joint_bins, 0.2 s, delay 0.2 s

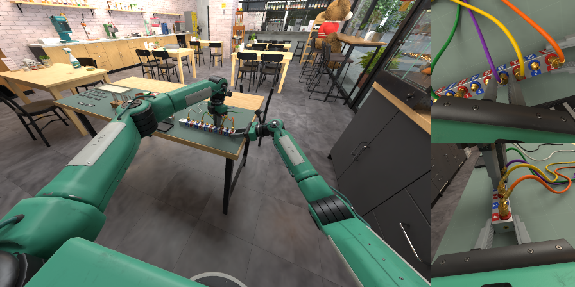R joints 57 4 -36 57 -91 65 -60, 767 90 20, 12 92 -38, 99 -13 0, 35. L joints 92 19 -88 50 -90 93 -8, 786 190 49, 0 0 -100, -63 -77 0, 18. Torso joints 472. Camera 139 23 470, 74 20 -64, 26 -97 0

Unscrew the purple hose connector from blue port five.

128 128 128 128 128 128 128 57 128 128 128 127 128 128 209 19 128
